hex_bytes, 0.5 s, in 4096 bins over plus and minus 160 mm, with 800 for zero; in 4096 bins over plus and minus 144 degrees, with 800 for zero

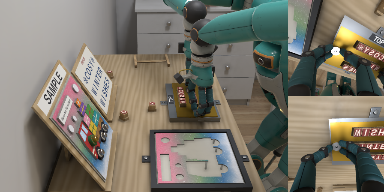R 154 520 1043, -1 100 0, 3 0 -100, 15, tips 0 -17 145, 12 15 146, -12 16 146. L 154 522 852, -1 100 1, -38 -1 92, 16, tips 0 18 146, 12 -15 146, -12 -16 146. Base. Camera 1408, 0 49 87, 100 1 0

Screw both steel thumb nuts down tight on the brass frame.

80B807804806804B8BFED8008008008008008008008008007F27F18008017FEB8AFCB8008008008008057FD800800800800800800
